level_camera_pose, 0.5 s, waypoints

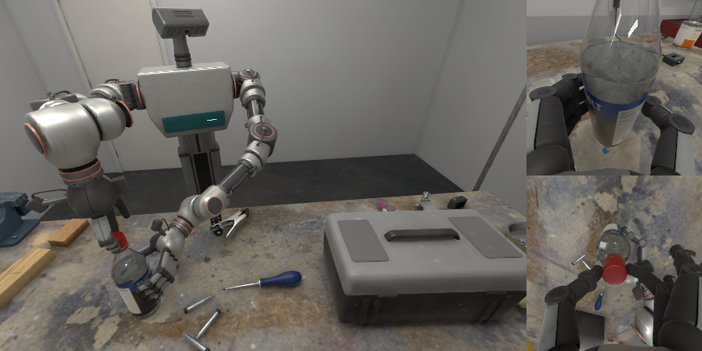R -321 367 368, 0 100 0, -46 0 89, 27, tips 0 -23 144, 23 78 144, 0 22 146, -23 78 145. L -319 514 368, -46 26 -85, -88 0 48, 59, tips 0 39 145, 23 -35 146, 0 -38 146, -23 -38 147. Base. Camera 614, -2 52 85, 100 3 0
R420592342500600500454500589027t500500500i500500500m500500500r500500500 L420628342454526415412500548059t500500500i500500500m500500500r500500500 B500500500

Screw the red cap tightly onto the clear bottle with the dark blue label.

R420592342500600500454500589012t500524489m500464482 L420628342453526415412500548045t500474494i500515497m500513498r500514498
